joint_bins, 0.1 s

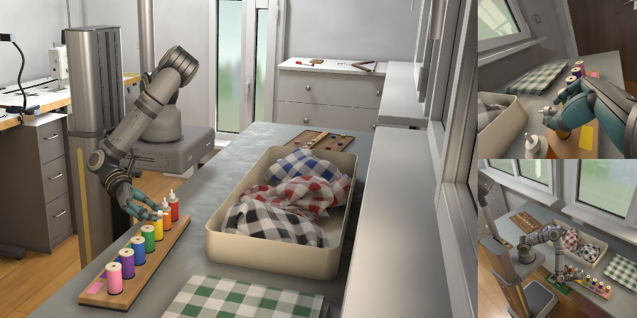R joints 46 62 -45 116 137 86 -70, 248 -422 86, 89 11 -45, 12 -99 -1, 15, tips 13 21 104, 12 59 105, 6 37 62. Torso joints 553. Base. Camera 733 -1362 580, -28 91 -32, 95 30 2

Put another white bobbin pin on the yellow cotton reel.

118 123 122 132 126 115 126 44 128 128 128 128 128 128 128 128 128 128 128 128 128
